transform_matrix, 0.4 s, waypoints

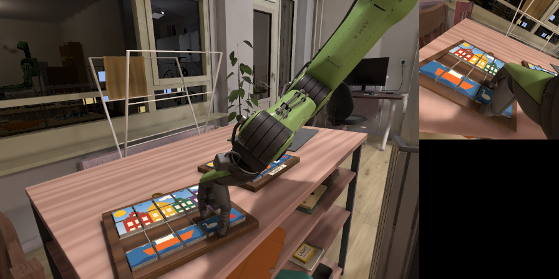R 380 -500 34, 17 -6 -98, -48 -88 -3, 33, tips 15 14 124, 15 80 125, 6 44 72, -10 40 64. Base. Camera 743 -289 335, -83 -47 -29, -48 87 -5
matrix: 0.860 -0.482 0.168 0.380 -0.480 -0.875 -0.055 -0.500 0.173 -0.033 -0.984 0.034; gripper: 0.033; thumb: 0.015 0.014 0.124; index: 0.015 0.080 0.125; middle: 0.006 0.044 0.072; ring: -0.010 0.040 0.064
base: 0.000 0.000 0.000

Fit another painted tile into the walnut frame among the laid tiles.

matrix: 0.860 -0.482 0.169 0.379 -0.479 -0.876 -0.060 -0.499 0.177 -0.029 -0.984 0.038; gripper: 0.034; index: 0.015 0.079 0.125; middle: 0.006 0.043 0.074; ring: -0.010 0.040 0.065
